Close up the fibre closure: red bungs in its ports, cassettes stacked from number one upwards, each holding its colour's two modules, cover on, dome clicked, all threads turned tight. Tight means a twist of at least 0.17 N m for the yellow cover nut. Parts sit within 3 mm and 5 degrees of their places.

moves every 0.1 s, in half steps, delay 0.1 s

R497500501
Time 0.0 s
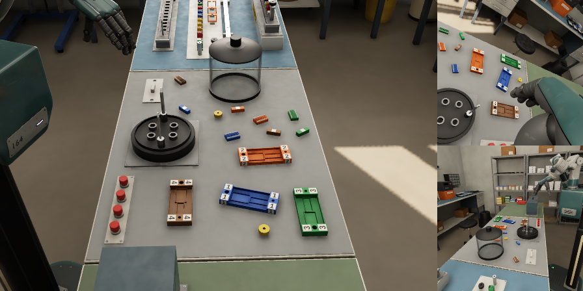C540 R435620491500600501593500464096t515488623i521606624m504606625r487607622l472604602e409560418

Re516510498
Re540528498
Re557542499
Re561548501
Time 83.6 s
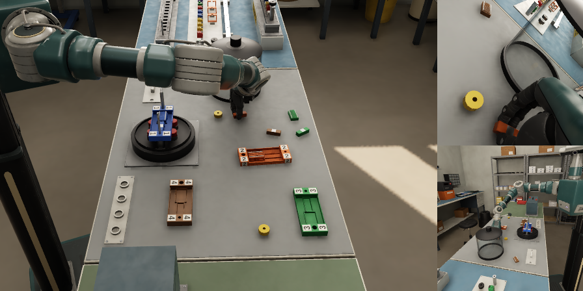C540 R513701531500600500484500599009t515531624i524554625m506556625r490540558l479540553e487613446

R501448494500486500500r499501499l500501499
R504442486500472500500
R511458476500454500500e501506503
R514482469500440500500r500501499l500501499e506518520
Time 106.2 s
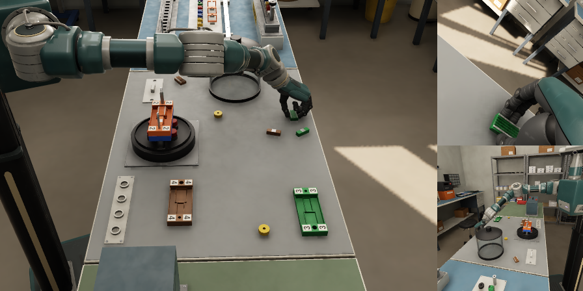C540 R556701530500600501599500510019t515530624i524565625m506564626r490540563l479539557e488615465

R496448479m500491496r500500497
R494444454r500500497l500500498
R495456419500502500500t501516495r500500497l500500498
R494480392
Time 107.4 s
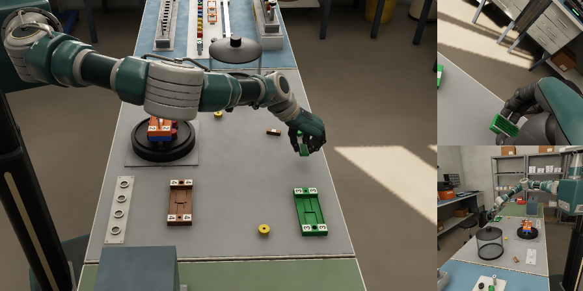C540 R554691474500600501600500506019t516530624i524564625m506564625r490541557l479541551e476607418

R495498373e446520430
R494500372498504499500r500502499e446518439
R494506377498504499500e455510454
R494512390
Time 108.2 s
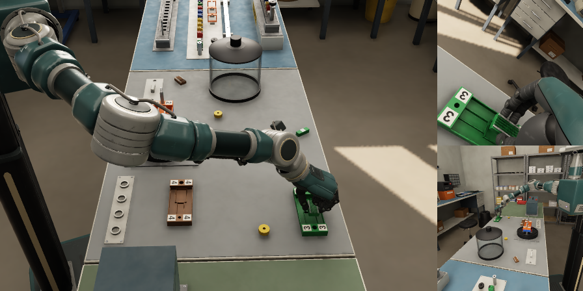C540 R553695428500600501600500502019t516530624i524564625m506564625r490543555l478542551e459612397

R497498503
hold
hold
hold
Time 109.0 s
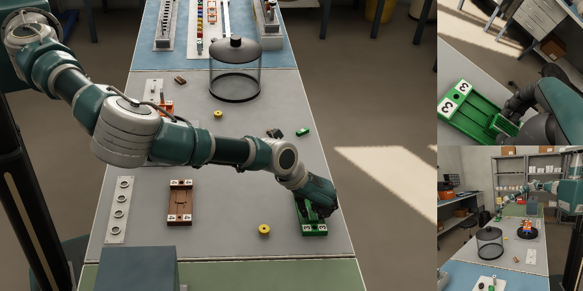C540 R553699427501600500600499505019t516530624i524564625m506564625r490543555l478542551e459612397

hold
R496504500
R496504500m500493498
hold
hold
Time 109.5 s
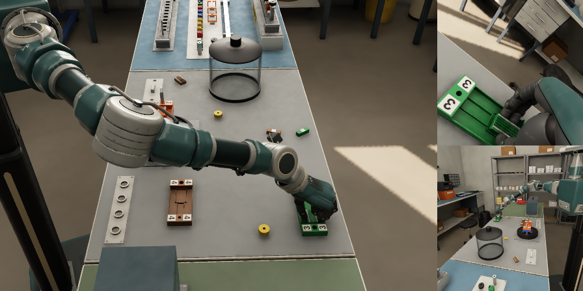C540 R553700427501600500600499506019t515529624i524564625m507563624r490543555l478542551e460613398

R495498502
R495494502500498500500
hold
R497498503
R497502503
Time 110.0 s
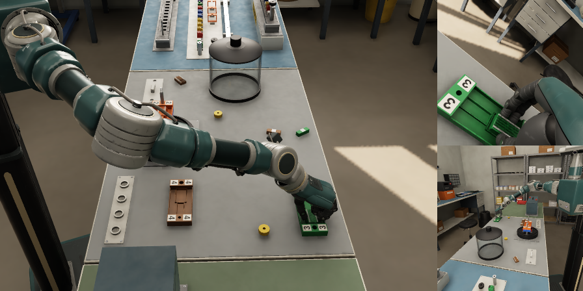C540 R553700427501600500600499507019t515530624i524564625m507563625r490543555l478542551e459613398

R497506503
hold
hold
Rt501513496i499494498m499494498
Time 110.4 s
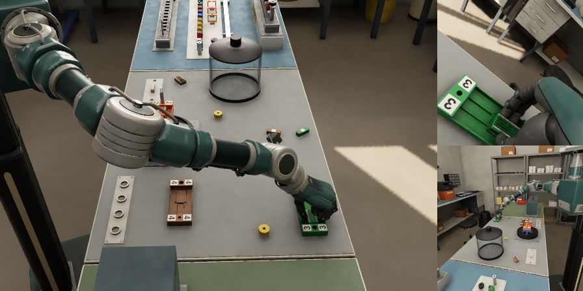C540 R553701427501600500600499507019t515529624i524564625m507563625r490543555l478542551e460613398

Rt500504499i500498499m500498499
Rt500499500i500501500m500501500
R496502500t500499500m500502500
Rt500499500i500502500m500503500
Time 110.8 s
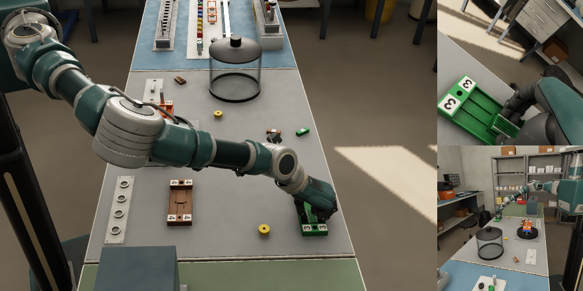C540 R553701427501600500600499507021t515528624i524564625m507563625r490543555l478542551e460613398

Rt500498500i500503500
Rm500503501
Rm500504501
R497498501t500497500
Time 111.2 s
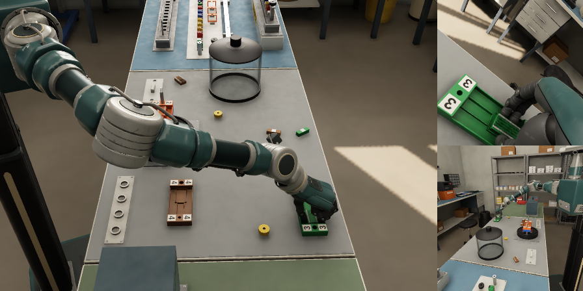C540 R553701427501600500600499507023t515528624i524566625m507564624r490543555l478542551e460613398

R497486501m501505501
R497472503t500496501m501505502
R496462514500504500500
R498462530500512500500t499500500m499499500r500499502l500499501
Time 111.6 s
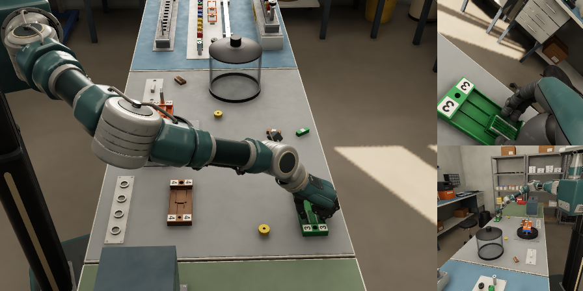C540 R553697427501600500600499507029t515525625i524568625m507569626r490543555l478542551e458612397

R502474564500522500500t500501499r500498506l500498505
R506490595499534502500r500498504l500499504e549492548
R508498615499542502500t500501500r500498507l501499506e565492566
R509498622500546500500e573498583
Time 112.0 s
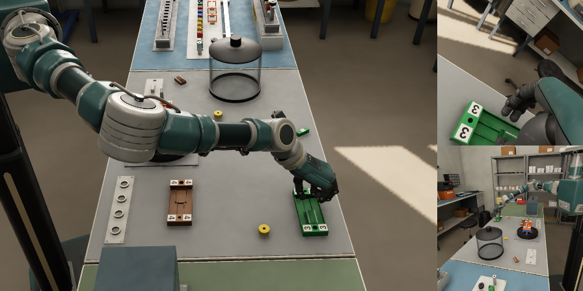C540 R554693438501600500600499492028t515525624i524568625m506568625r490541560l478540554e463611401

R508498624500546500500r500500504l501499504e571500595
R508496624500548500500r500500502l500500502
R508498624500548500500
R507498626500548500500
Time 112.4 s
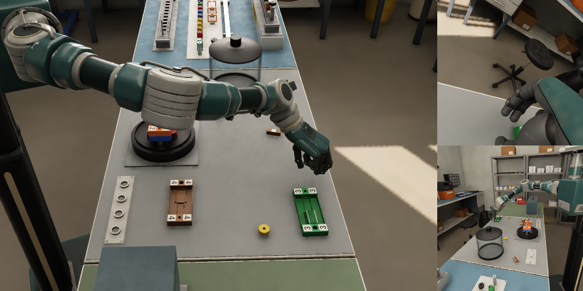C540 R556693468501600500589500455027t515526624i524568625m506568625r490540565l479539559e481611427

R507498626500546500500
R508496624500546500500
R509498618500544500500
R506498608500540500500
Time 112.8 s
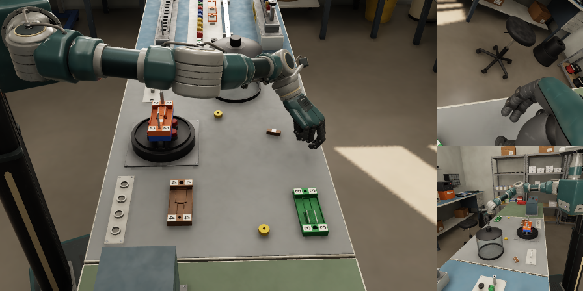C540 R558693491500600500572500431027t515526624i524568625m506568625r490540566l479539559e487615450

R503498582500530500500
R501496553501520498500
R499498522
hold
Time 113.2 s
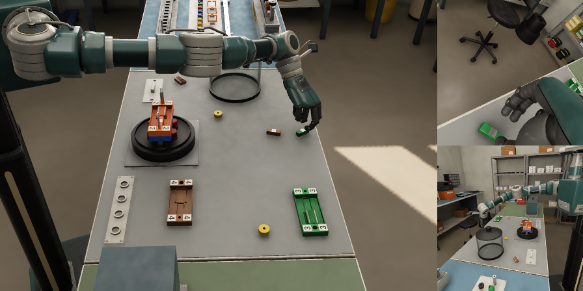C540 R560693509500600501554500416027t515526624i524568625m506568625r490540566l479539559e487620474

R498498499498500499500
hold
hold
R496506500
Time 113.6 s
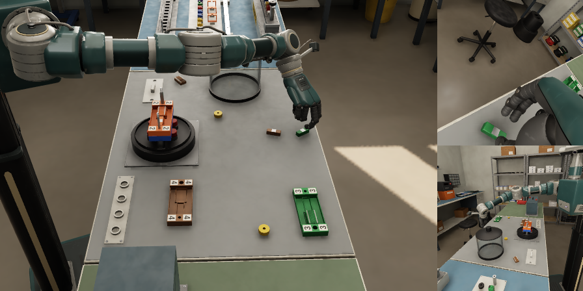C540 R560693509501600500553500415027t515526624i524568625m506568625r490540566l479539559e486620476

R496516498t500503500i500498500m500497500
R496528500t500505500i500496500m500495500
R496536500i500496500m500495500
R496532500t500504500i500495500m500495500
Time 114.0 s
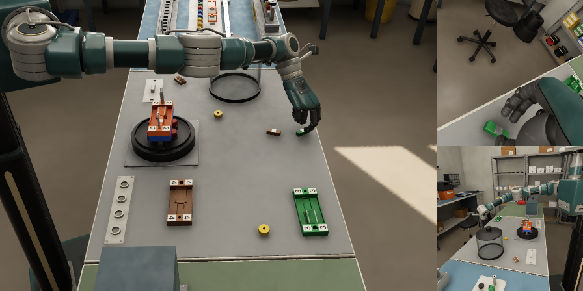C540 R560696509501600500553500415022t515529624i524566625m506565625r490540566l479539559e486622477

R496522500t500504500i500495500m500495500
R497508501t500504500i500495500m500495500
Rt500504500i500495500m500495500
Rt500501500i499500500m500499500
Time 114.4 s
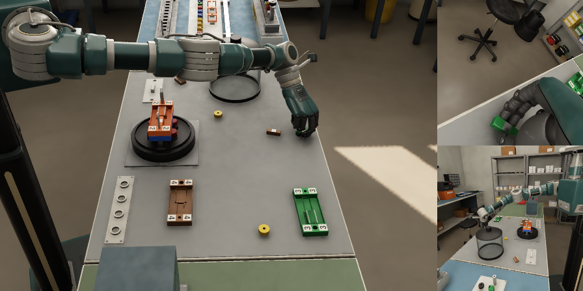C540 R560701509501600500553500415012t515533625i524560625m506559626r490540566l479539559e485626479

Rt500508498i499497499m500497498r500500499l500500499
Rt501514495i499495498m499494497r500500497l501500497
R496486500t502518494i499492497m499492496
R496470498t502516494r500500497l501501497
R495450482500494500500t501517494i498491497m500491496r500500497l501500498
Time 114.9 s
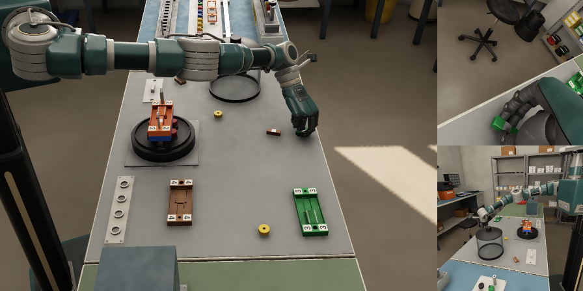C540 R560701509501600500553500415009t515535624i524559625m506559625r490540563l479539557e485625479

R492442459500484500500l500500498
R490456423500470500500r500500497l500500498
R488478398500458500500
R485494386500452500500r500501497l500501498
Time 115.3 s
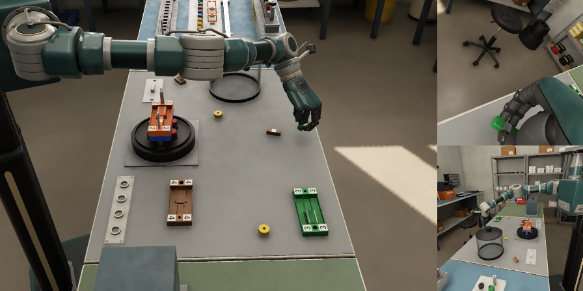C540 R559691501501600500563499422009t515535624i523559625m507558625r491540560l479540554e488616462

R482498383500450500500
R483500381499448502500
R483498381499448502500r499501499l500501498
R483500381500450500500
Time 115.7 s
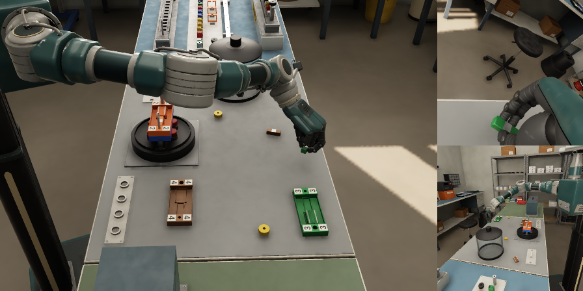C540 R557690476501600500586499450009t515535624i523559625m507558625r491541557l479541552e482611430

R485500382502450501500
R486506384502452501500r500501499
R488512394500456500500
R489520421499466497500
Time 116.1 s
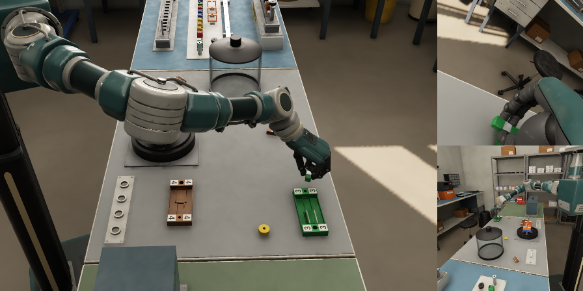C540 R554691451500600501599500484009t515535624i523559625m507558625r490542556l478542551e468611407

R493524453501478498500
R496516480500490500500
R498504495e504496502
hold
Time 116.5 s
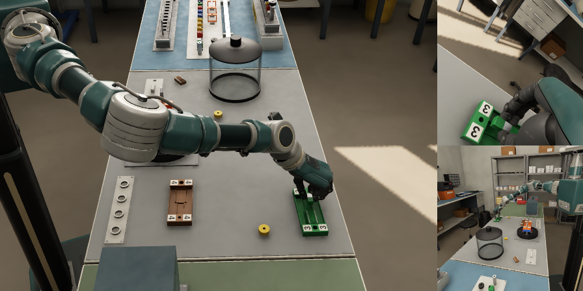C540 R553696438500600501600500501009t515535624i523559625m507558625r490542556l478542551e462612400

hold
R493510501498494499500
R493520501499490497500
R495524502499492497500
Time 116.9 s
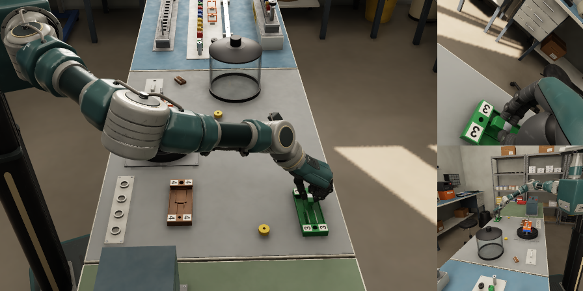C540 R553696438500600500600500503009t515535624i523559625m507558625r490542556l478542551e463612401

R497520503
R497512503
R496504500
hold
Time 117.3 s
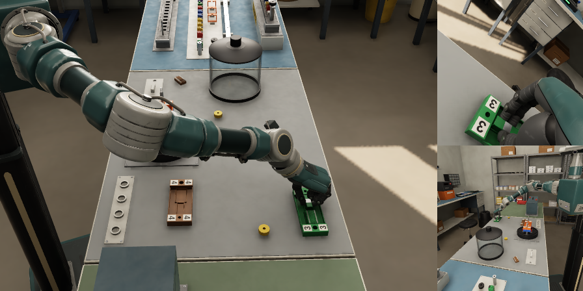C540 R553700439502600500600498507009t515535624i523559625m507558625r490542556l478542551e463613401

hold
R496498500
R496494498499502502500
R496494498
R496496500
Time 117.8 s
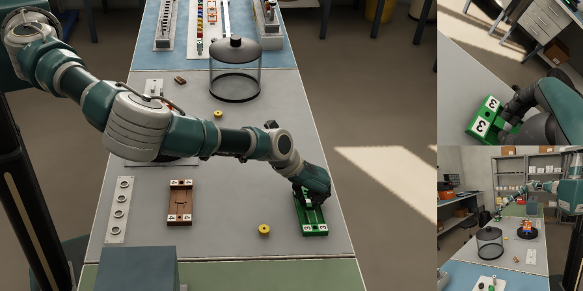C540 R552700438501600499600499506009t515535624i523559625m507558625r490542556l478542551e463613401

R495502502
R497506503
hold
R497504501
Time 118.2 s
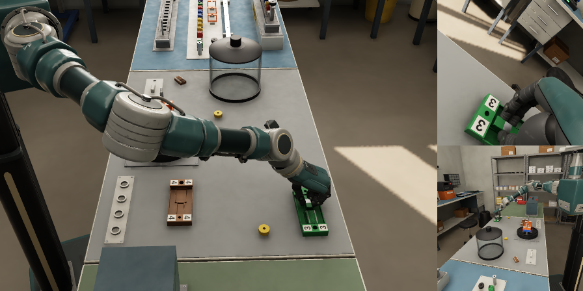C540 R552700438501600499600499506009t515535624i523559625m507558625r490542556l478542551e463613401

hold
hold
Rt501513496i499494498m499494498r500501500
Rt500504499i500498500m500498500
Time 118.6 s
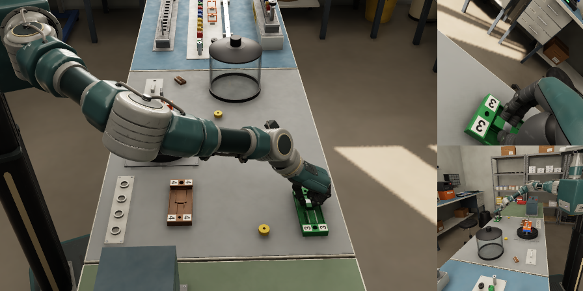C540 R552700438501600499600499506009t515534624i523559625m507558625r490542556l478542551e463613401

Rt500499500i500501500m500501500r500499500
Rt500499500i500501500m500502500r500499500
Rt500499499i500502499m500503500
Rt500499500i500503500m500504501
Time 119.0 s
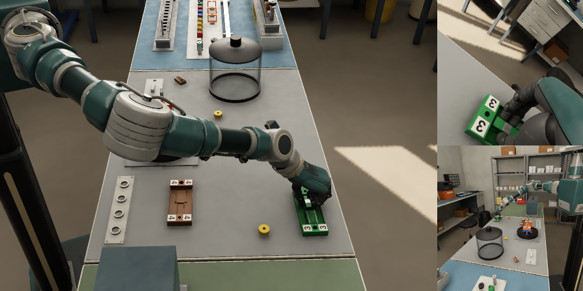C540 R553700438501600499600499506012t515532625i523560625m506558624r490542556l478542551e463613401

Rt500498500i500503500m501505501
hold
Rm500504501
R495490502m500501500r500500502l500499501
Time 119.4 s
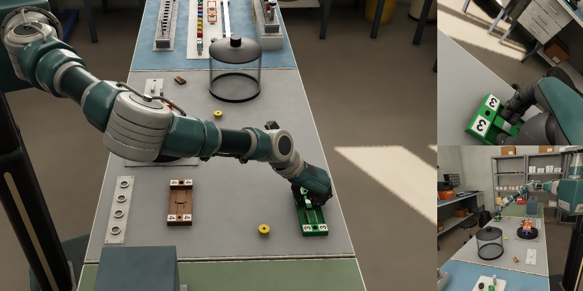C540 R552701438501600499600499506018t515530624i523563625m507563625r490542556l478542551e463613401

R496478500t500497500i500503500m500503500
R497466497t500492500i500509500m500508500r500499504l500499503
R497462492500502500500t500487500i500514500m500513501r500499502l501499506
R499472487502504501500t500484500i500516500m499516501r500499506
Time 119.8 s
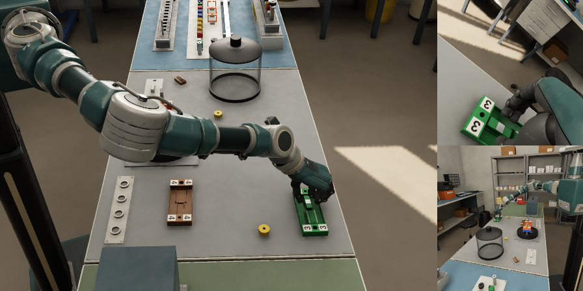C540 R552696437501600499600499506029t515525624i523569625m507569625r490541559l478540553e462612400

R499486482502504501500t500483500i500517500m499517500l500500503
R499496487t500487500i500513500m500513500r500500504l500500502
Rr500500502l500500502
Rm500503500r500500502
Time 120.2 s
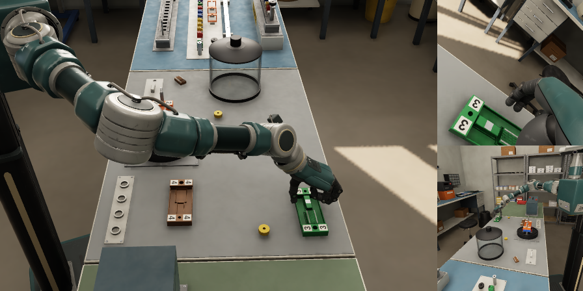C540 R553694434501600500600499504067t515506625i523588625m506588625r490540565l478540558e460611398

hold
Rl500499501
hold
R495502502
R495508502499500502500
R495520502t500504500i500495500m500495500
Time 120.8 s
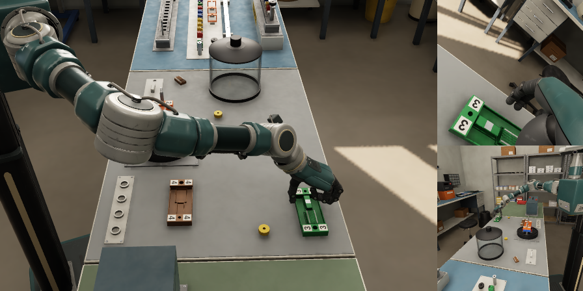C540 R553694434501600500600499504070t515504625i523590625m506589625r490540566l478539560e460611398

R497532503
R497536501t500504500i500495500m500495500
R497526501t500504500i500495500m500495500
R497514501t500504500i500495500m500495500
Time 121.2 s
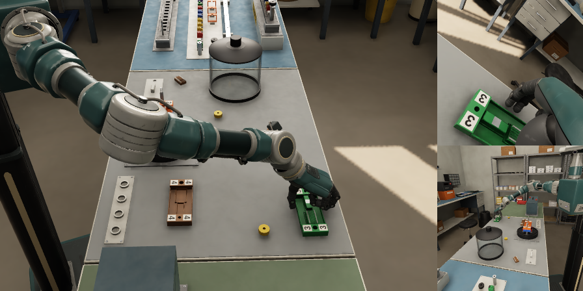C540 R552700435500600500600500504062t515508625i523585625m506585625r490540566l478539560e462613400

Rt500504500i500495500m500495500
Rt500499500i500495500m500495500
Rt500501500i500499500m500499500
Rt501510499i500497500m500497499r500500499l501501499
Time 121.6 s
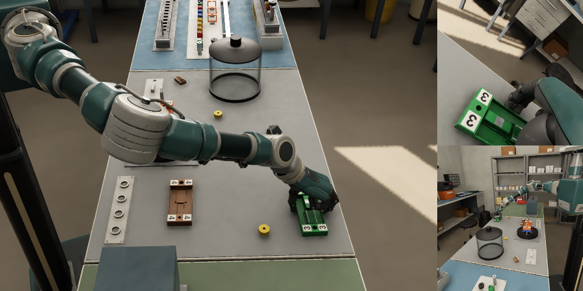C540 R553702434500600500600500504056t515510625i523580625m506580625r490540566l478539560e463614401

R495494502t501520498i500494499m500494498r500500497l501500497
R496478500t501524497i499490499m500491498l501500497
R491450505500506500500t501521497m500490498r500500497l501500497
R481418513500518500500t501522497i499487499m500488498r500500497l501500497
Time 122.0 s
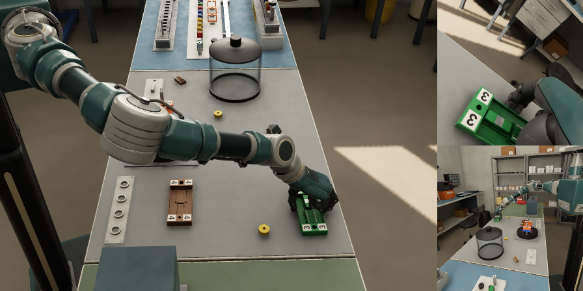C540 R552700434500600500600500504053t515512624i524580625m506580625r490540564l479539557e462613400

R463396525500534500500
R446386537500550500500r500500497l500500498
R434384545500562500500e493470497
R430384550499566502500t502523496i499488498r499500497l500500498e510466511
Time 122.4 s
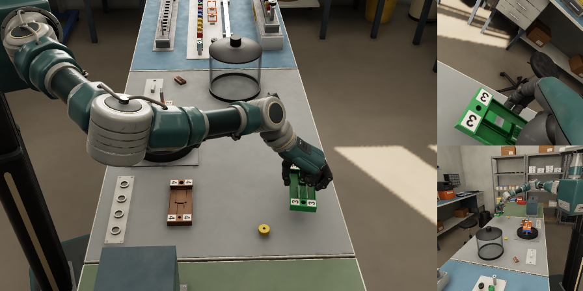C540 R546681439500600500598500481053t515512624i524579626m507580625r491540561l479539554e457609395

R430394550497568501500e524464524
R427414551497570501500
R427440551499570502500r500501499l500501499
R427468551499570502500
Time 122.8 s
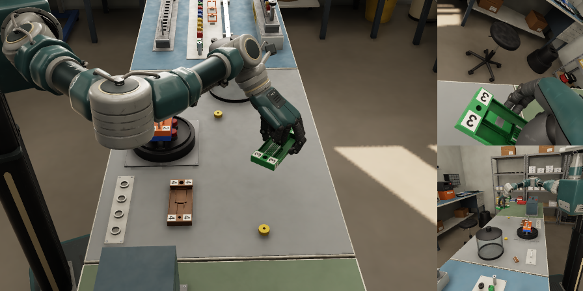C540 R531660449501600500577500437053t515512624i524579625m507579625r490540558l479539553e460602399

R427488551499570502500
R427496551499570502500r500501499l500501499e543472556
R425500550499570502500e538460561
R425498550499570502500e531448562
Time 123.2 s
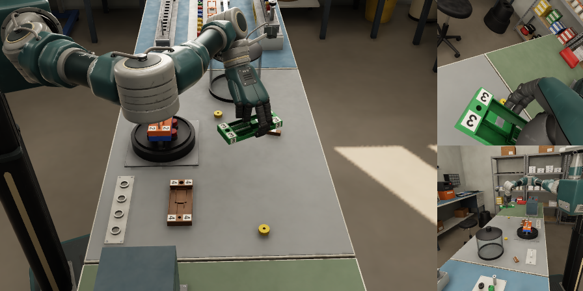C540 R516656459501600500537500407053t515512624i524579625m507579625r490541557l479540552e469597410

R425498550499570502500r500502499l500501500e524444563
R427498551499570502500e520456557
R427498551499570502500e518476548
R427500551501570503500e515490535
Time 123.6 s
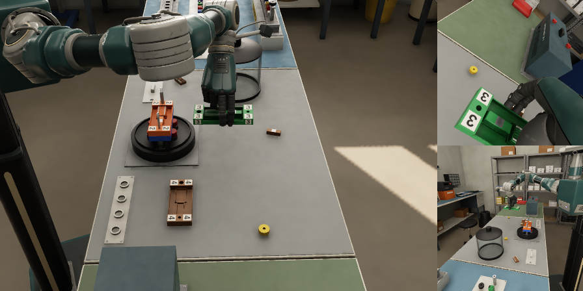C540 R501655469501600500488500401053t515512624i524579625m507579625r490543556l478542551e475587422

R427500551502570501500e511496525
R427500551500570500500e509500519
R425498550499570502500e506500511
R424500552501572503500e502500505
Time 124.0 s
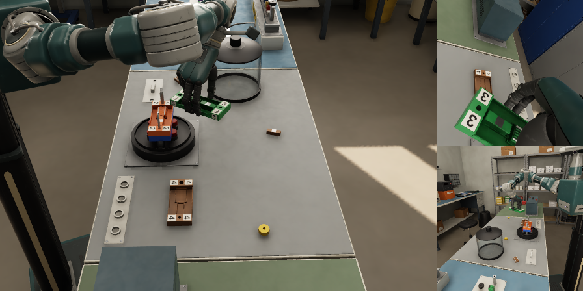C540 R487655479501600499442500418053t515512624i524579625m507579625r490543556l478542551e477585429

R426500552502572501500e501508494
R427500551502570501500t503523496e499512488
R428502549502568501500
R430508548502566501500
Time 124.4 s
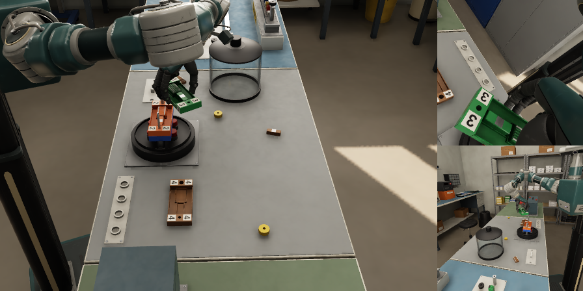C540 R472655489501600499410500457053t515512624i524579625m507579625r490543556l478542551e477586429

R442516542502556501500
R458526530502540501500
R477524518502524501500
R488512508
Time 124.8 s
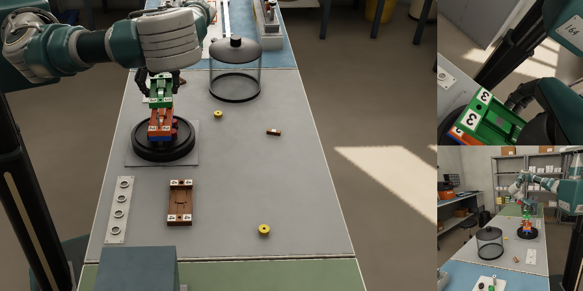C540 R460659497501600499400501494053t516512624i524579625m507579625r490543556l478542551e477587427

R494502504
hold
hold
R497506503
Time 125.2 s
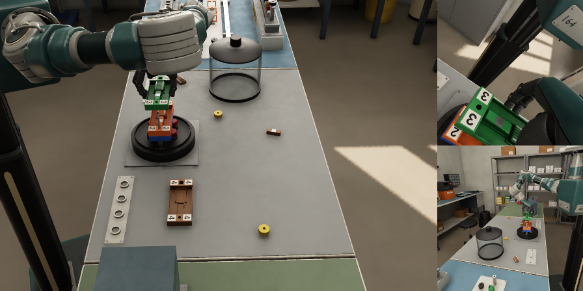C540 R459660498500600500400500498053t516512624i524579625m507579625r490543556l478542551e477588426

R497514503503498499500
R497524503
R497528503
R497534501
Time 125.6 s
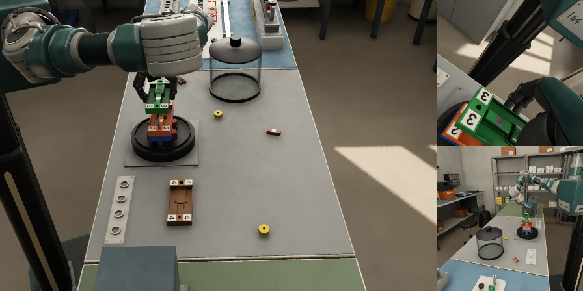C540 R459664498501600501400501497053t516512624i524579625m507579625r490543556l478542551e477589427

R496538500t500523496
R497542501
R497546503e509514510
R497538501
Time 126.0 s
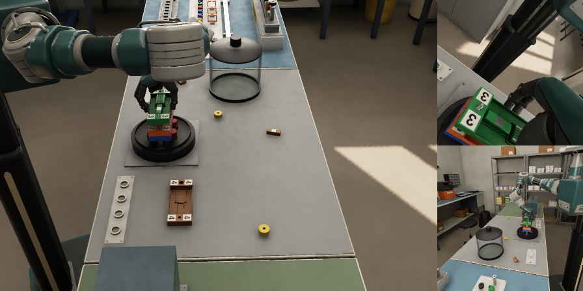C540 R459673498500600501400500497053t515512624i524579625m507579625r490543556l478542551e479593428

R497522501
R497510501
hold
hold
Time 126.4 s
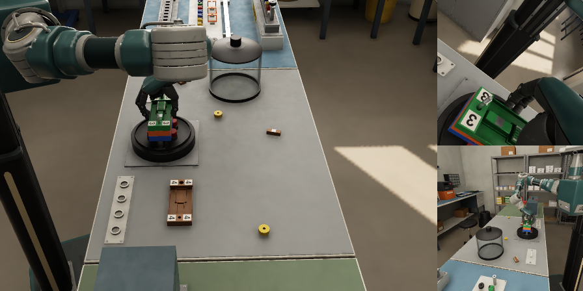C540 R459677498501600501400501498053t515512624i524579625m507579625r490543556l478542551e480595430

Rt501518498i499491499m499492498
Rt500506500i500497500m500497500
Rt500499500i500501500m500501500
Rt500499500i500501500
Rt500499500i500502500m500502500
Rt500498500i500502500m500502500
Rt500495500i500506500m500506500r500499501l500499501
Rt500496500i500506500m500506500r500499502l500500503
Rt500498500r500498506l501498505
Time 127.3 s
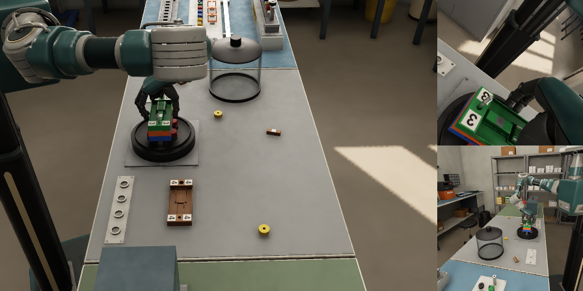C540 R459677498501600501400501497064t515506624i524585626m507585625r490542557l478541552e480595430

Rr500499504l500499503
R497496501t500501500r500497504l501498504
R497484501r500498503
R497464503t500503500i500498500m500497500r500500505l501499504
